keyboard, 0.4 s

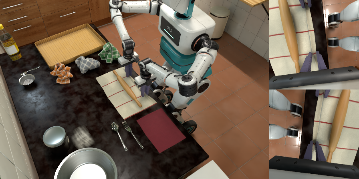R -39 1124 1080, 0 100 0, -85 0 -52, 12. L 66 1124 910, 0 100 0, 85 0 53, 21. Base. Camera 1897, 0 77 64, 100 0 0

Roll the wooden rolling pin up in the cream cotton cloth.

R> a3 f1 s2 x10 L> a3 s3 x13
